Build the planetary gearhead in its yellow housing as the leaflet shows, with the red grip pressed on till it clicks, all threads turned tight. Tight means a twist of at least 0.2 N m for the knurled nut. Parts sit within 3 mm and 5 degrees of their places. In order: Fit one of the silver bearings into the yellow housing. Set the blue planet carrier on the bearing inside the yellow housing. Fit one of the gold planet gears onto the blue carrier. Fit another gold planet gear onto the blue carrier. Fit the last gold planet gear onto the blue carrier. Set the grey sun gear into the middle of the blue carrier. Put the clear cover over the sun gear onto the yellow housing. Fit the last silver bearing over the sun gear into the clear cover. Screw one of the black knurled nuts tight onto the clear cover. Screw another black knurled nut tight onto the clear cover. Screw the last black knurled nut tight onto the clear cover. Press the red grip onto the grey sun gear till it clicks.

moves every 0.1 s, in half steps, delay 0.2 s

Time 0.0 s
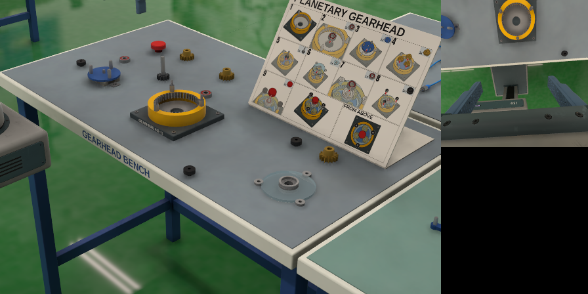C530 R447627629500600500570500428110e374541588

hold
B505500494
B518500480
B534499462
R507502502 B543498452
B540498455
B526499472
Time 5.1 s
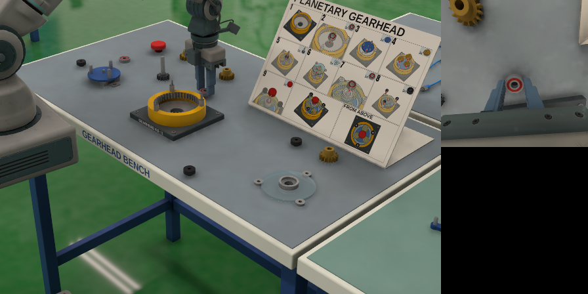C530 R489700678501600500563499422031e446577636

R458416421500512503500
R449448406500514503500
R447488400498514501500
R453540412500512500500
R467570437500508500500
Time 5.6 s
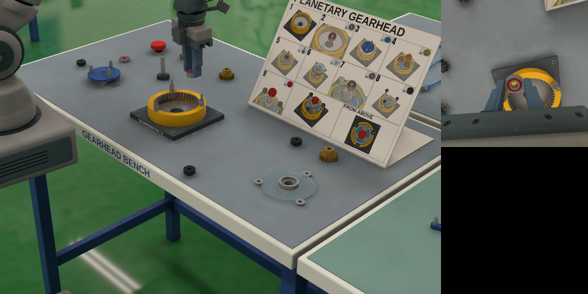C530 R479681659500600500556500417031e432557621

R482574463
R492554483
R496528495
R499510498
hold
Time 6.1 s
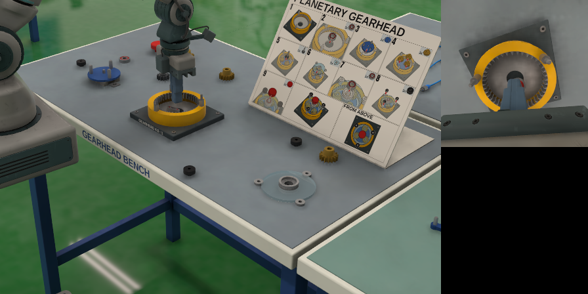C530 R472695648500600500552500414000e436561621

hold
R496500495500500500540
R493500490500500500540
R490498487500500500540
R492496489500500500515
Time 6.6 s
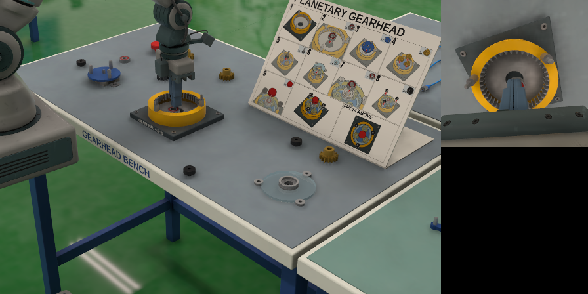C530 R472696647500600500552500414031e436561621

hold
hold
hold
R500512500498500501500
R498522501
hold
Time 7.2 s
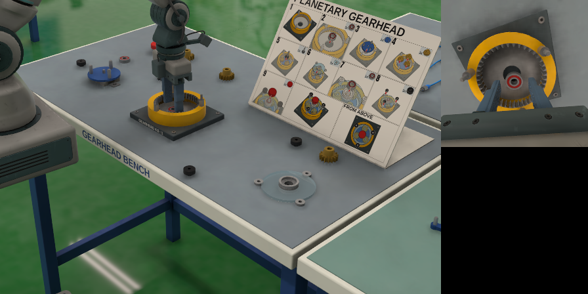C530 R471695646500600500552500414046e436560621

R500506500500500500460
R500500497500500500460
R502500499500500500460
R500500500
hold
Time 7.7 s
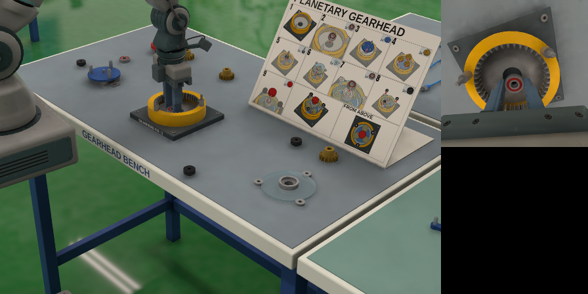C530 R470698646500600500552500414031e437562622

hold
R502494503
R506488505
R510488510
R510494510
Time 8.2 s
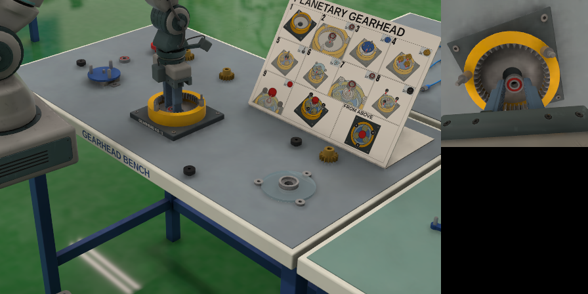C530 R471697646500600499552500414031e437561622

R507498510
hold
hold
hold
R499508498
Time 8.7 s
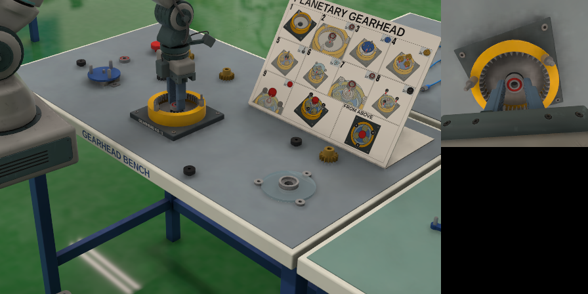C530 R473696648500600499552500414031e437561622

R499516498
R499518498
R500516500
hold
hold
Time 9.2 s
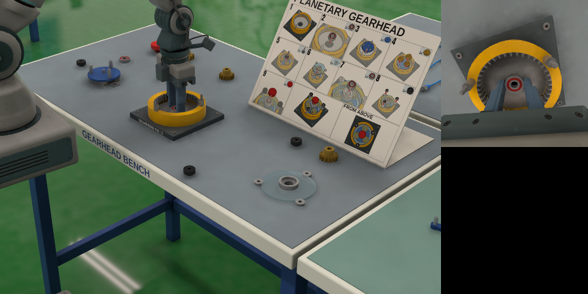C530 R472699648500600500552500414031e438563623

hold
R499502498500500500515
hold
hold
hold
hold
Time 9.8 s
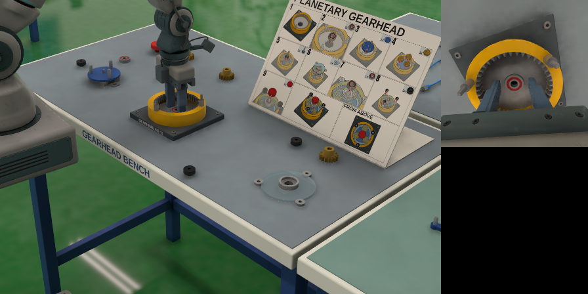C530 R472699647500600500552500414046e439563623

hold
R500482500
R498460504500498500500
R486438515500494500500
R469430529500486500500
R442438556500474500500
R419456579500464500478
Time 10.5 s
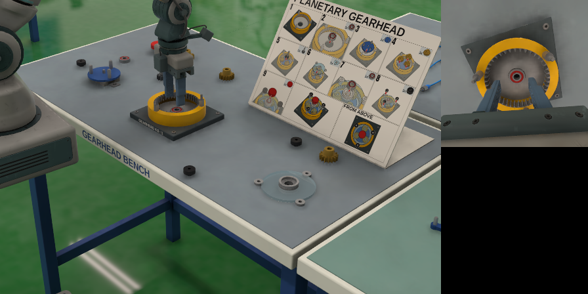C530 R470689650500600500556500417046e431557620

R405474593500460500500
R401484595500462500500
R400492593501466502500
R401500595501468502500
R401508595500468500500
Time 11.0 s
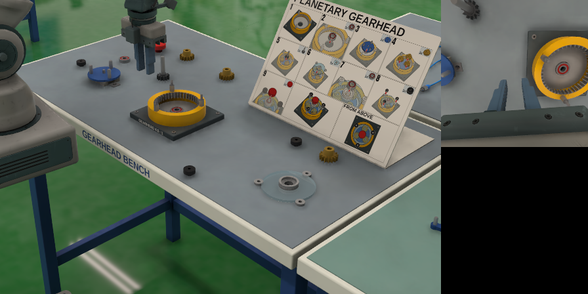C530 R450682670500600500577500436024e421553625

R401514595500468500500
R407522589500470500500
R416526579501474502500
R436528558501482502500
R459524539
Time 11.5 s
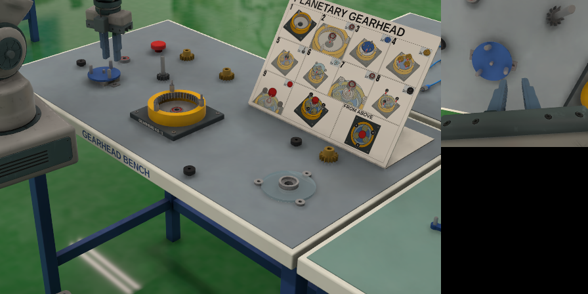C530 R427686693500600499591500459024e415557639

R482514519
hold
hold
hold
hold
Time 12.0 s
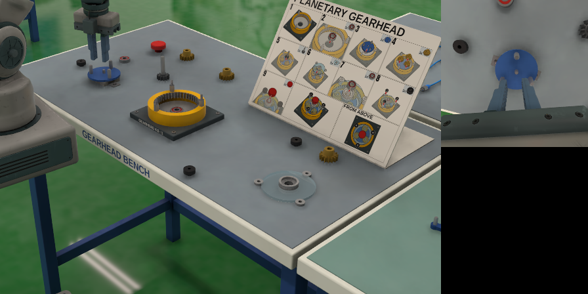C530 R420689700500600500593500463024e413561647

R505512504
R508524507
R509536508
R506538505
R503536500
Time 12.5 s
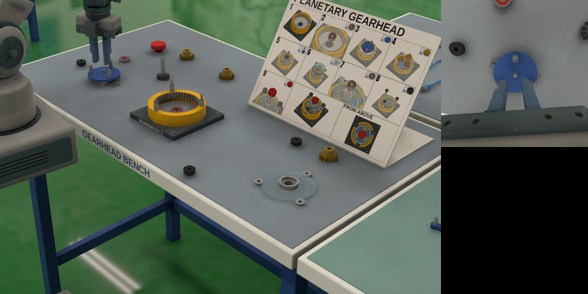C530 R421693702500600500593500463024e414564649

R502530499
R500518500
R500506500500500500476
hold
hold
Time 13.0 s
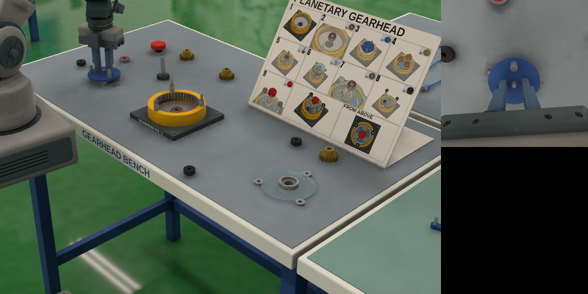C530 R422700702500600500593500463021e416567653

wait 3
R500484500
R502468496
R517456482
R535456463500502500500
R561454441500508500500
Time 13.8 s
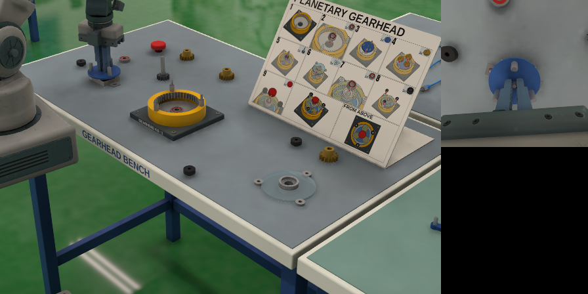C530 R422696701500600500593500464007e415564650

R576450425500512500500
R586450412500516500500
R588454408499518498500
R591460408499518498500
R591466408500516500500
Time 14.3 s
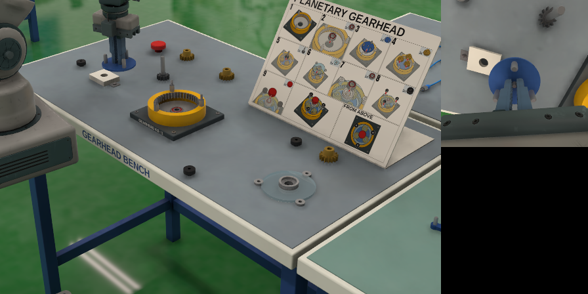C530 R436685687500600501590501457007e418557636

R594472406500516500500
R596480405500518500500
R593494404497522500500
R588514408497522500500
R568546431499516498500
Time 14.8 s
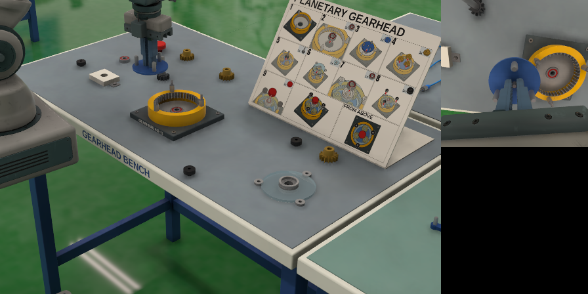C530 R458677663500600501583501444007e421552619

R545572456500510500500
R518574481
R506554495e540528513
R498526501
R498510501
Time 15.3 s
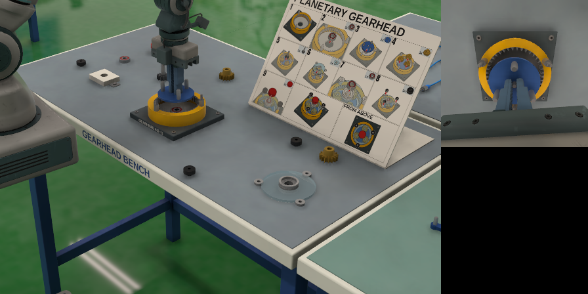C530 R473689647499600500575501434007e433558617

hold
hold
hold
R500504500
R500512500
R500516500
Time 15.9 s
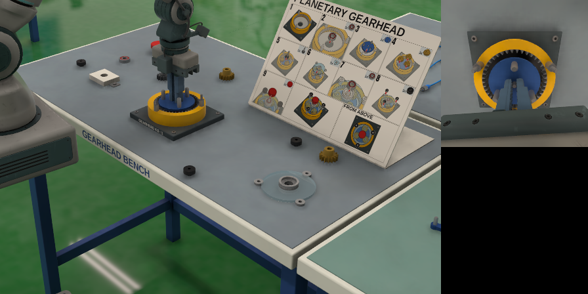C530 R472693648500600500575500434007e436560618

R500514500
R500512500
R500512500
R500508500
hold
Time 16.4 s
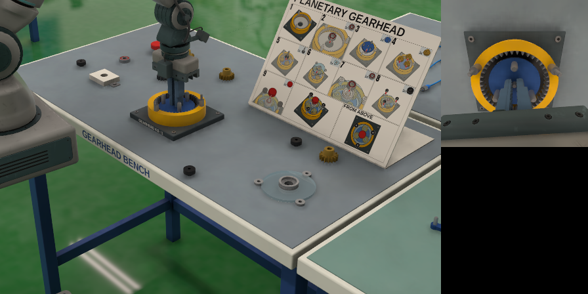C530 R472696648500600500575500434007e438561619

hold
R500502500500500500517
hold
hold
hold
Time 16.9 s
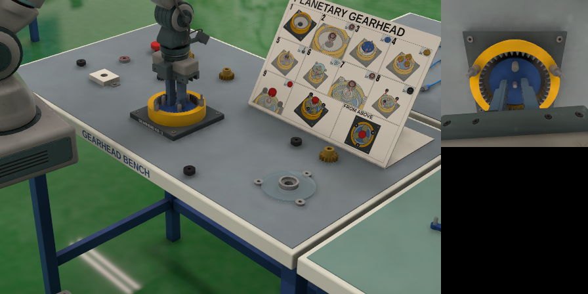C530 R472697648500600500575500434024e439562620

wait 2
R499480498
R502456503
R512428526502502499500
R526418553
R541436590500504500500
R553466613498506501512
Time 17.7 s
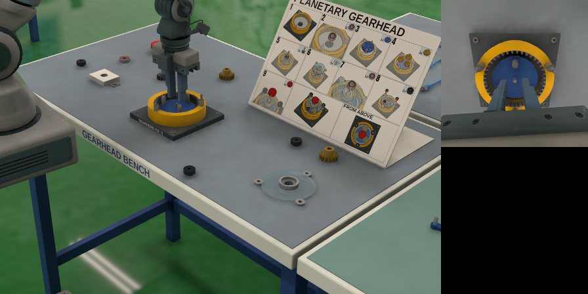C530 R474687651500600500575500433024e433557617

R559494631500506500500
R562510631500506500500
R560522628500506500500
R560532625500506500500
R555540619502504499500
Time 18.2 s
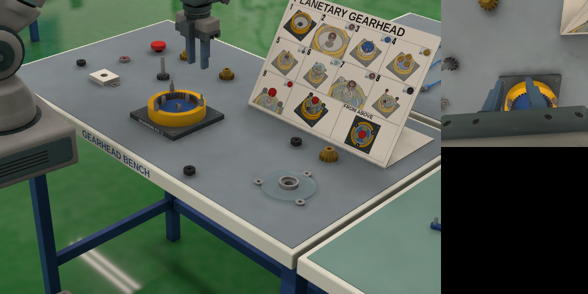C530 R487681676500600500572500431036e439566629

R549546608502504499500
R539542581
R526534553
R513518523
hold
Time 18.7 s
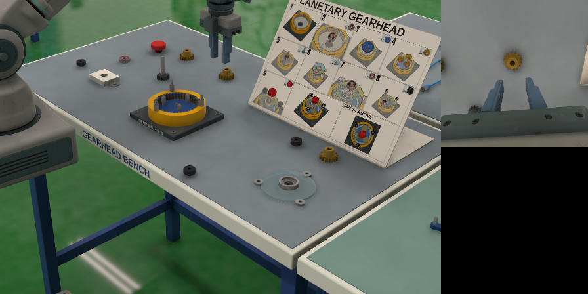C530 R501691705499600499569500428036e449592648

hold
R502500499
hold
R504508499
R510524500
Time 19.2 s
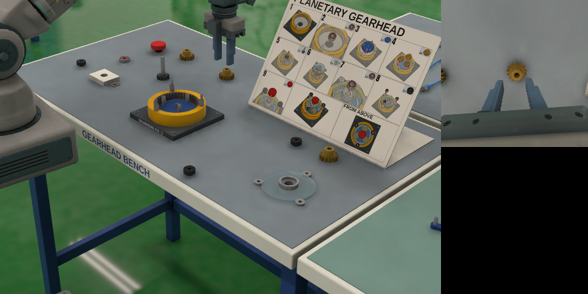C530 R502693706500600500569500428036e449593649

R512536499
R507542500
R503530500
R500516500
R500504500502500499464
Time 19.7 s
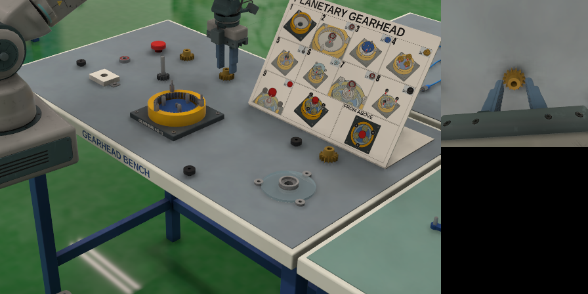C530 R504700706500600500569500428036e452598650

hold
hold
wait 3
R498486494
R492472483
R483454461500502500500
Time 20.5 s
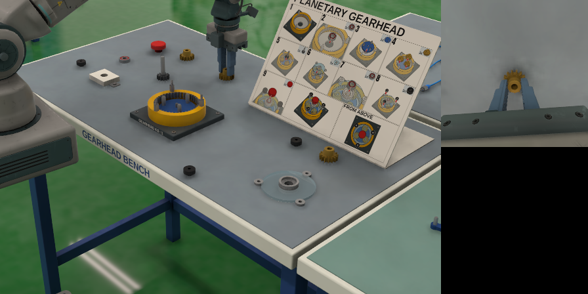C530 R503701706500600500569500428021e452598650

R472446436498506501500
R463440412500508500500
R457440400500508500500
R452446391498508501500
R451454389498510501500
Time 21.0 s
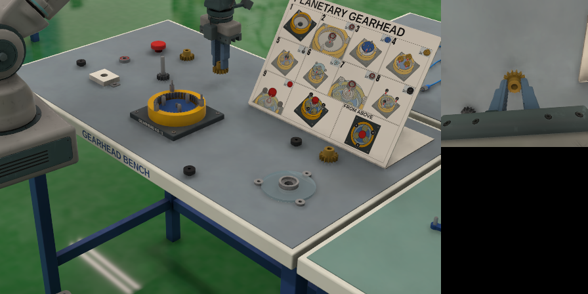C530 R498691695500600500567500426021e447583642

R450466388498510501500
R448476386500510500500
R453496392498508501500
R460512407498506501500
R473524438498504501500
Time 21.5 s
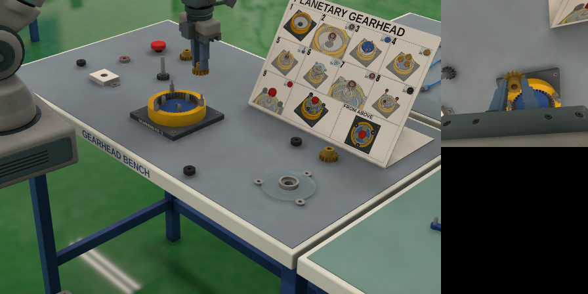C530 R485681668501600500561500421021e436562626

R485524464
R495518486
R499508496
hold
hold
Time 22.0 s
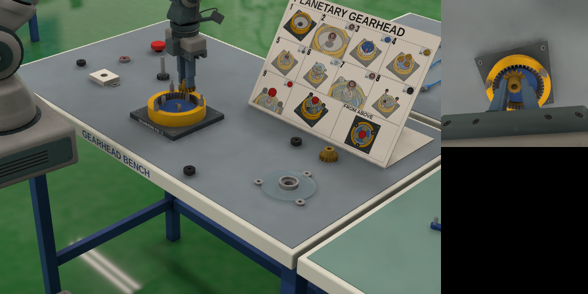C530 R479685653500600500558500419021e434559621

R500504500
R502512499500498500500
R502516499
R500514500
R500512500
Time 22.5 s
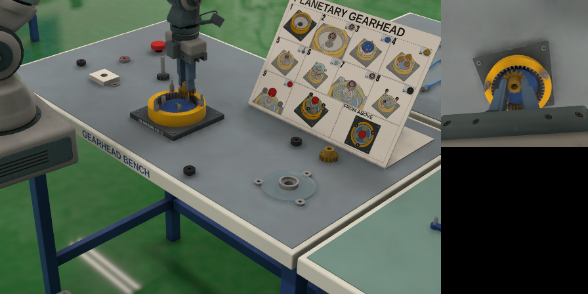C530 R479687653500600500559500419021e435560621

R498514501
R500516500
R500516500
R500516500
R497516500
